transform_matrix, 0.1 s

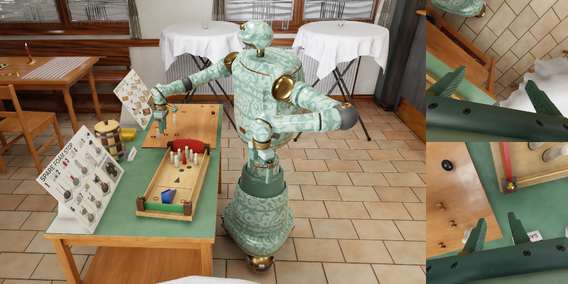R 516 -220 137, 1 0 -100, 59 81 1, 40. L 337 422 199, 0 0 -100, 0 100 0, 110. Base. Camera 957 1257 942, -39 -77 -51, -89 46 -2
right matrix: -0.806 0.591 0.013 0.516 0.591 0.806 0.002 -0.220 -0.009 0.009 -1.000 0.137; gripper: 0.040
left matrix: -1.000 0.000 -0.001 0.337 0.000 1.000 -0.001 0.422 0.001 -0.001 -1.000 0.199; gripper: 0.110
base: 0.000 0.000 0.000

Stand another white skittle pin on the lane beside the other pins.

right matrix: -0.805 0.593 0.011 0.513 0.593 0.805 0.000 -0.272 -0.009 0.006 -1.000 0.134
left matrix: -1.000 0.000 -0.001 0.337 0.000 1.000 0.000 0.422 0.001 0.000 -1.000 0.199
